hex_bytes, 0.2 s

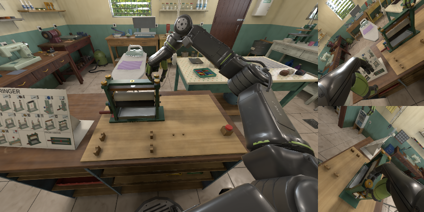R -7 245 459, 0 100 0, -99 0 -16, 25, tips 15 28 124, 24 69 125, 6 67 125, -9 40 66, -21 39 59. L -417 188 124, 1 100 0, 6 0 -100, 40, tips 14 -20 124, 24 -74 126, 7 -75 125, -10 -40 66, -22 -40 59. Base. Head -18 42. Camera 527, 0 67 74, 100 0 0

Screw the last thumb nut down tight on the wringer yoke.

80B7F67FC800800800D0A80685D7E17FA7BA7F37FE7AF7ED80080080080080080080C80A7FA80080080095B800800800800800800800800800800800800800800800800800800800800
